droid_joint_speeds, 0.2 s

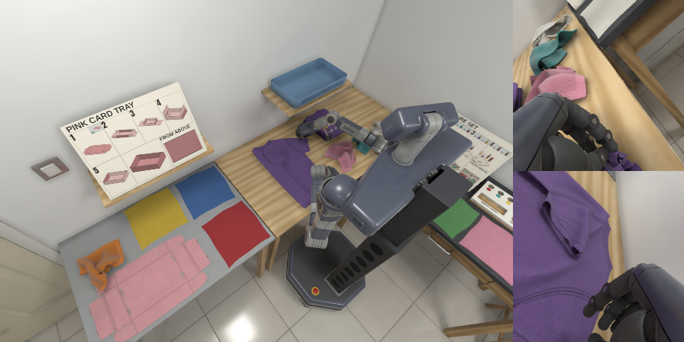R joints 47 44 -67 78 57 -57 -55, 587 -190 70, 30 -13 -95, 47 88 3, 12, tips 11 33 119, 26 62 128, 3 58 125, -13 60 121, -28 61 109. L joints -33 1 -10 103 29 -75 -50, 272 -105 38, 5 -7 -100, 4 100 -7, 0, tips 16 -49 121, 28 -51 125, 4 -56 125, -13 -48 121, -27 -50 110. Torso joints 583. Base. Camera -94 700 1225, 45 -36 -81, -60 -80 2

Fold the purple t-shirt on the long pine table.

[-0.03, 0.05, 0.09, -0.22, 0.26, -0.08, -0.13, 0.78, 0.008, -0.014, 0.005, -0.006, 0.018, 0.004, 0.001, 0.021, -0.002, 0.000, 0.014, 0.000, 0.000, 0.015, 0.000, 0.00, 0.00, 0.00, 0.00, 0.00, 0.00, 0.00, 1.00, 0.000, 0.000, 0.000, 0.000, 0.000, 0.000, 0.000, 0.000, 0.000, 0.000, 0.000, 0.000, 0.000, 0.000, 0.000, 0.000, 0.000, 0.000, 0.00]
